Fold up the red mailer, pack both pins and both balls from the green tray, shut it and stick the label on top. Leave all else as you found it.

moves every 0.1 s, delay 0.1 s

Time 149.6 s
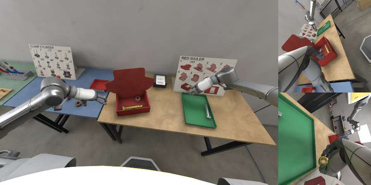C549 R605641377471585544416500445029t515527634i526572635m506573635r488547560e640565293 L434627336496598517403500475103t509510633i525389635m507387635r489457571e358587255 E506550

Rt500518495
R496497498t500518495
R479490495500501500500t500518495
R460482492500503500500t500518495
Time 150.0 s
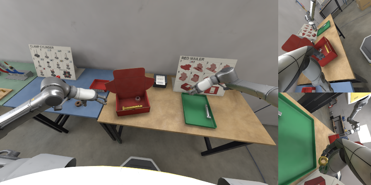C549 R603640377471585544416500445029t515527634i526572635m506573635r488547560e640564293 L434627336496598517403500475103t509510633i525389635m507387635r489457571e358587255 E506550

R449481489501505500500t500518495
R445484488501505501500t500518495
R445488488500506501500t500518495
R444491489500506501500t500518495
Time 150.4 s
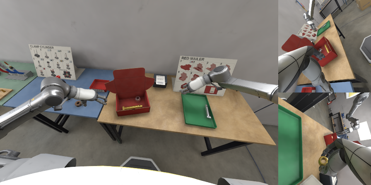C549 R582634373474585546413500451029t515527634i526572635m506573635r488547560e643559291 L434627336496598517403500475103t509510633i525389635m507387635r489457571e358587256 E506550

R444493490500506501500t500518495
R443493490500505501500t500518495
R443494489500505501500t500518495
R444495490500506501500t500518495e484491522
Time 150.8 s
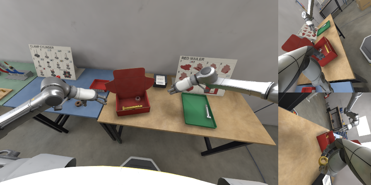C549 R559632369478585548409500459029t515527634i526572635m506573635r488547560e640557296 L434627336496599517403500475103t509510633i525389635m507387635r489457571e358587256 E506550

R443496491500506501500t500518495
R443497491500506500500t499518495
R443498492500506500500t499518495
R444499493501506501500t499518495
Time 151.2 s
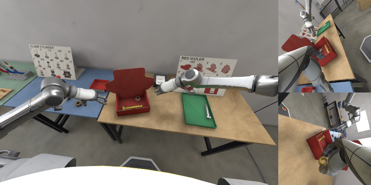C549 R536631366483585550405500467029t515527634i526572635m506573635r488547560e629551308 L434627336496598517403500475103t509510633i525389635m507387635r489457571e358587256 E506550

R444500493501505501500t499518495
R444500494500505500500t499518495
R443501496500505500500t499518495
R444503498500505500500t499518495
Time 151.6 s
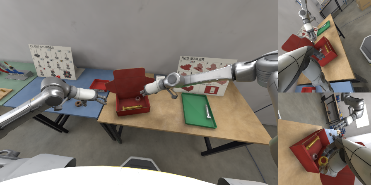C549 R513632364487585551403500475029t515527634i526572635m506573635r488547560e607540323 L435627336496598517403500475103t509510633i525389635m507387635r489457571e359587255 E506550

R445505501500505500500t499518495
R446507504501505500500t499518495
R449510508501504500500t499518495
R455514511t499518495
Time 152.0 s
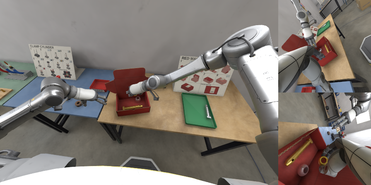C549 R490635365491585552402500482029t515527634i526572635m506573635r488547560e580535332 L435627336496599517403500475103t509510633i525389635m507387635r489457571e359587255 E506550

R472522508500501501500t499518495
R490529503t499518495m500492498
R501534500t499518495
R502533498t499518495
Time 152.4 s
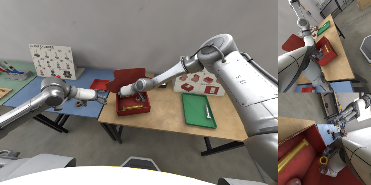C549 R480645368491585551401500483029t515527634i526572635m506573635r488547560e574548333 L435627336496599517403500475103t509510633i525389635m507387635r489457571e359587255 E506550

R501525498t499518495
R500516499t498518495m500492497
R500511499501500500500t498518495
R501509499t498518495
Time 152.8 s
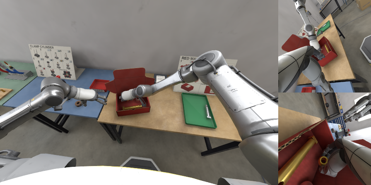C549 R480656368491585552401499483029t515527634i526572635m507573635r488547560e574557332 L435627336496598517403500475103t509510633i525389635m507387635r489457571e359587255 E506550

R502505498t498518495
R502501499t498518495
Rt498518495
Rt498518495
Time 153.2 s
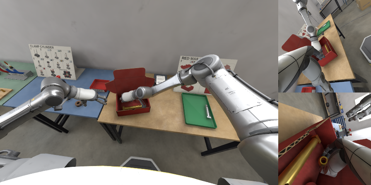C549 R480658368491585552401500483029t515527634i526572635m507573635r488547560e574559332 L435627336496598517403500475103t509510633i525389635m507387635r489457571e359587255 E506550

Rt498518495i499491498
Rt498518495
Rt498518495
Rt498518495
Rt498518495
Rt498518495
Rt498518495
Rt498518495
Rt499509498i499495499m500496499
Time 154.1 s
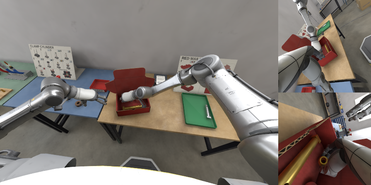C549 R480658368491585552401500483029t515527634i526572636m507573635r488547560e574559332 L435627336496598517403500475103t509510633i525389635m507387635r489457571e359587255 E506550

R501498499t500499500i500499500m500499500
Ri500501500m500501500
hold
R501498498t500501500i500502500m500501500
Rt500499500m500501500
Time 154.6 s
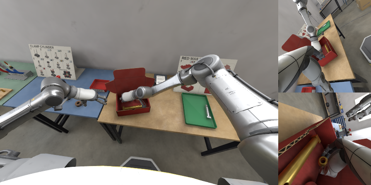C549 R480658368491585552401500483033t514525634i527574636m507575636r488547560e574559332 L435627336496598517403500475103t509510633i525389635m507387635r489457571e359587255 E506550

Rt499496500i500505500m500505500
R501499499t499494500i499507500m500506500r500498505
Rt499496500r500499505
Rt500499500i499502500r500499506
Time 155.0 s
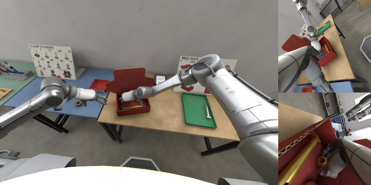C549 R480658368491585552401500483044t514520634i526581636m507580636r489545564e574559332 L435627336496598517403500475103t509510633i525389635m507387635r489457571e359587255 E506550

Rr501499506
hold
Rr501498504
R501498499r500499502
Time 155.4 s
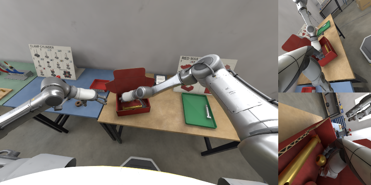C549 R480658368491585552401500483043t514521634i525581636m507581636r489544570e574559332 L435627336496598517403500475103t509510633i525389635m507387635r489457571e359587255 E506550

R501492499e495492502
R501483499e495482503
R500475499e496474503
R500469498e500472502
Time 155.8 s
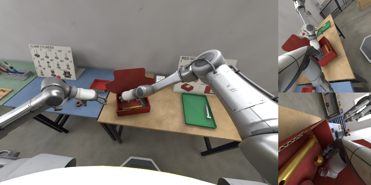C549 R480652368491585552401499484043t514521634i525581636m507581636r489543571e573552333 L435627336496599517403500475103t509510633i525389635m507387635r489457571e359587255 E506550

R501465499
R501465499
R512469494499501500500
R530476485498502500500
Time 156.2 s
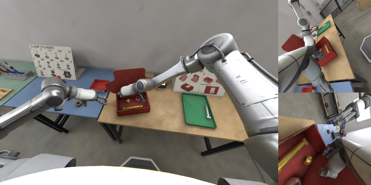C549 R482639367491585552401500484043t514521634i525581636m507581636r489543571e574538333 L435627336496599517403500475103t509510633i525389635m507387635r489457571e359587255 E506550

R546483481497502500500
R554488481496503500500
R556492484495503500500
R555494486494504501500
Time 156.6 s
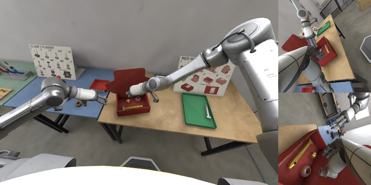C549 R502633360493587548401499488043t514521634i525581636m507581636r489543571e593530328 L435627336496598517403500475103t509510633i525389635m507387635r489457571e359587255 E506550

R556495487493504501500
R557496488493504500500
R557498489493505500500
R556499489493505500500
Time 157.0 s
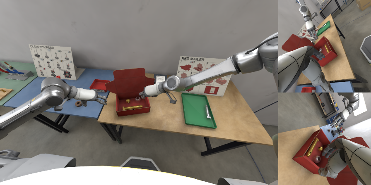C549 R525631355495591540400497494043t514521634i525581636m507581636r489543571e616532317 L435627336496598517403500475103t509510633i525389635m507387635r489457571e359587255 E506550

R557499489493505500500
R557499491493505500500
R558501491493505500500e542513459
R557501492493505500500e537515459
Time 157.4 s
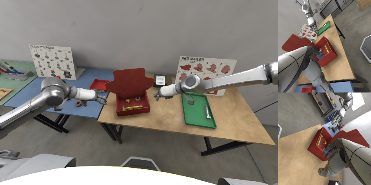C549 R548631351497595531400497502043t514521634i525581636m507581636r489543571e635535301 L435627336496598517403500475103t509510633i525389635m507387635r489457571e359587255 E506550

R557502492493505500500e532512460
R557503492493505500500e526508463
R557503493493506500500e521506466
R556504493493506500500e516503471
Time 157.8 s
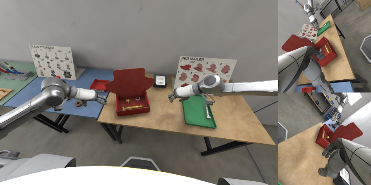C549 R572632349499598522401497510043t514521634i525581636m507581636r489543571e647538285 L434627336496598517403500475103t509510633i525389635m507387635r489457571e358587256 E506550

R556504494493505500500
R556505494493505500500
R556507494493505500500
R555509494493505500500
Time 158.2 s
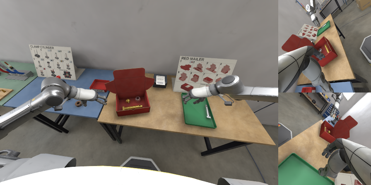C549 R596635346500599512402498517043t514521634i525581636m507581636r489543571e653539274 L434627336496598517403500475103t509510633i525389635m507387635r489457571e358587256 E506550

R555510495493505500500
R555512496494505500500
R552516497495504500500
R549522497495504500500
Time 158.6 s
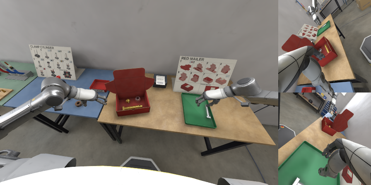C549 R618640345499600503403498524043t514521634i525581636m507581636r489543571e654543270 L434627336496598517403500475103t509510633i525389635m507387635r489457571e358587256 E506550

R536519498496503499500
R517510499
R503502500
hold
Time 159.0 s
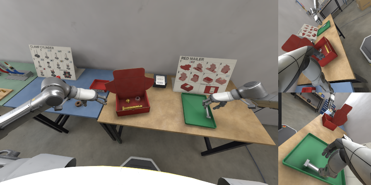C549 R628646344499600500404499526043t514521634i525581636m507581636r489543571e654547271 L434627336496598517403500475103t509510633i525389635m507387635r489457571e358587256 E506550

hold
hold
hold
R499500499
R498500499
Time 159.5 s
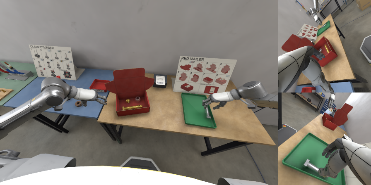C549 R628646344500600500404500526043t514521634i525581636m507581636r489543571e654547271 L434627336496598517403500475103t509510633i525389635m507387635r489457571e358587256 E506550

hold
hold
hold
R500509499500499500500t501504500i500495500m500496500
R501520499t500503499i500497499m500498499
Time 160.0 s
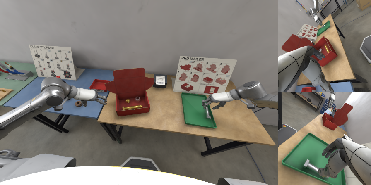C549 R628646344500600500403500526043t514521634i525581636m507581636r489543571e654548272 L434627336496598517403500475103t509510633i525389635m507387635r489457571e358587256 E506550

R501525499500499500500t501509499i500495499m500495499r500500499
R501522498t500502500i500498500m500498500r500500501
R501516499t500502500i500498500m500498500r500500501
R499512499t500508498i500494499m500495499r500500498
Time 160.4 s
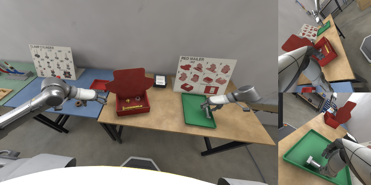C549 R628656344499600499403500525032t515527634i525576635m507576635r489543571e652554274 L434627336496598517403500475103t509510633i525389635m507387635r489457571e358587256 E506550

R495506500t500499500i500501500m500499500r499500500
R491502501i500502500m500501500r500500501
R489501501500499500500t499495502r500500502
R490502501e497500507
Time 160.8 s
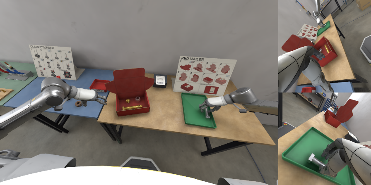C549 R626658345500600500403500525034t514525634i525575635m507575635r489543571e652556276 L434627336496598517403500475103t509510633i525389635m507387635r489457571e358587256 E506550

R495503500
R501503500t500502500
R504504498t500503499
R505504497
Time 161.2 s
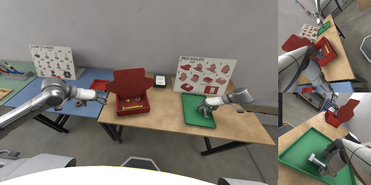C549 R625660345500600499403500524036t514524635i525576635m507576635r489543572e651556276 L434627336496598517403500475103t509510633i525389635m507387635r489457571e358587256 E506550

hold
R501502498
hold
hold
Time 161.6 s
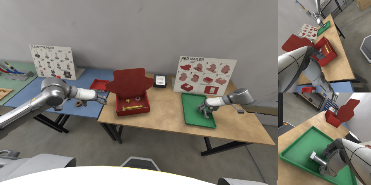C549 R627660345500600500403500524033t515527634i525576635m507576635r489543572e652556276 L434627336496598517403500475103t509510633i525389635m507387635r489457571e359587256 E506550

Rt500504500i500498500m500498500r500500499
Rt501510498i500495499m500495499r500500497
Rt501515497i499493499m499493498
Rt501515496i499493499m499493498r500500497
Rt500511497r500500497
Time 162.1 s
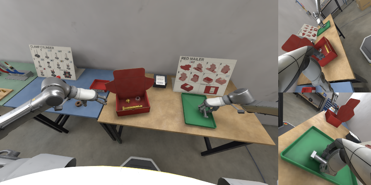C549 R626661345500600500403500524016t517537632i525570634m506570633r489543569e651557276 L434627336496598517403500475103t509510633i525389635m507387635r489457571e358587256 E506550

Rt500507498i500495499m500496499r500500497
Rt499506498m500495499r500500497
Rt500507498i500495499r500501497
Rt500508498m500495499r500501497
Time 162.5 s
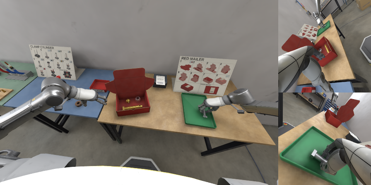C549 R626661345499600500403499524015t517538632i525569634m506569634r489544565e652557276 L434627336496598517403500475103t509510633i525389635m507387635r489457571e359587256 E506550

Rt500512497i499493499m500493498r500501497
Rt500513496r500501497
Rt500514495i499492498m500492497
Rt501515495i499491498m500491497r500501498
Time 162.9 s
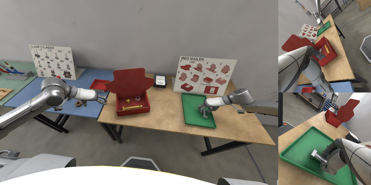C549 R626661345499600500403499524014t517538632i525569635m507568634r489545561e652557276 L434627336496598517403500475103t509510633i525389635m507387635r489457571e359587256 E506550

Rt501515495r500502499
Rt501515495
Rt501515495
R501498498t501515495
R501491498t501515495
R500481499t501515495
R499472500t501517494i499491497m499491497
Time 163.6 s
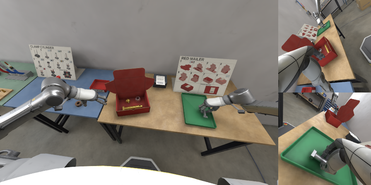C549 R626659344500600499403500524014t517538633i525568635m507568634r489547560e652554275 L434627336496598517403500475103t509510633i525389635m507387635r489457571e358587255 E506550

R499466499t501517494
R499463499t501517494
R499470499t501517494
Rt501517494
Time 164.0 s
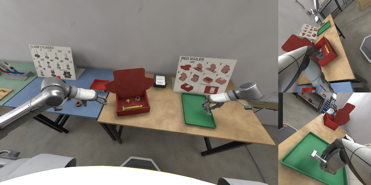C549 R626645345500600500403500524014t517538633i525568635m506567635r489547560e654546272 L434627336496598517403500475103t509510633i525389635m507387635r489457571e358587256 E506550

R500495500t501517494
Rt501517494
R500498499t501517494
R489494503500502500500t501517494
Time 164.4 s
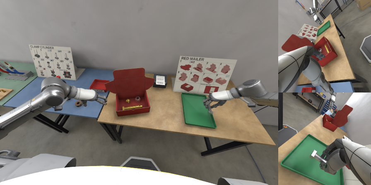C549 R626644345500600500403500524014t517538633i525567635m506567635r489547560e654545272 L434627336496598517403500475103t509510633i525389635m507387635r489457571e358587256 E506550

R471484511500505500500t501517494
R454479515500509500500t501517494
R447480512501512500500t501517494
R444485507501513500500t501517494m500491496
